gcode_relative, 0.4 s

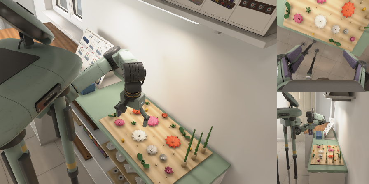R 222 -387 234, 10 -2 -99, -24 -97 -1, 112. Base. Camera -438 -566 878, 78 20 -59, 29 -95 7

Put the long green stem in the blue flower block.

G91 G1 X-13.0 Y-83.8 Z-23.8 A-1.8 B-6.1 C-13.7 S59.1
